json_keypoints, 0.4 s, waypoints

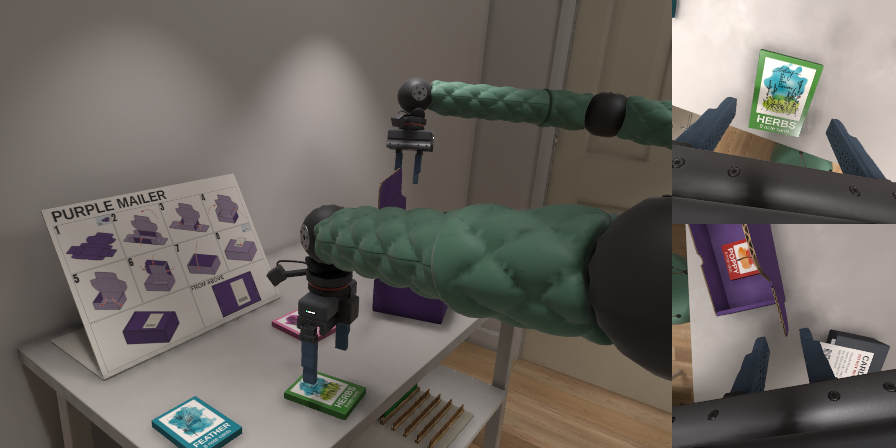R 967 -138 1059, -9 25 -96, 97 23 -3, 34. L 819 441 890, 0 -1 -100, 11 -99 1, 98. Base. Camera 430 1051 1347, 50 -81 -31, -84 -54 4
{"right": {"points": [977.4, -168.8, 1174.4, 940.2, -144.5, 1059.6, 993.0, -132.3, 1057.9]}, "left": {"points": [818.6, 441.4, 1010.1, 824.9, 382.1, 890.4, 812.5, 499.6, 889.8]}, "base": [0.0, 0.0, 0.000]}

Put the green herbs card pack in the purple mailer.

{"right": {"points": [977.5, -168.7, 1174.4, 940.4, -144.4, 1059.6, 993.2, -132.2, 1057.9]}, "left": {"points": [816.6, 442.1, 954.1, 822.5, 383.6, 834.0, 811.1, 501.2, 834.3]}}
